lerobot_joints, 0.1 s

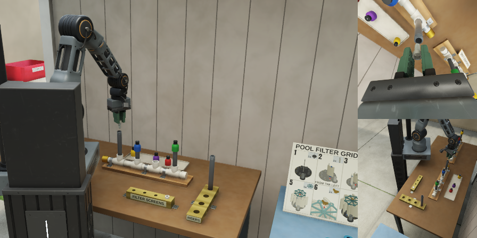R joints 30 11 130 0 39 -65, 349 -171 251, 0 -1 -100, -57 82 0, 17. Torso joints 590. Base. Camera -1204 -368 774, 95 -5 -31, -4 -100 3
{"j1.pos": 30.4, "j2.pos": 10.6, "j3.pos": 129.9, "j4.pos": -0.4, "j5.pos": 39.4, "j6.pos": -64.9, "grip.pos": 18, "t1.pos": 590.1, "forward.pos": 0.0, "left.pos": 0.0, "turn_left.pos": 0.0}

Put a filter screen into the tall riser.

{"j1.pos": 30.5, "j2.pos": 11.8, "j3.pos": 130.1, "j4.pos": -0.4, "j5.pos": 38.0, "j6.pos": -65.0, "grip.pos": 16, "t1.pos": 590.0, "forward.pos": 0.0, "left.pos": 0.0, "turn_left.pos": 0.0}
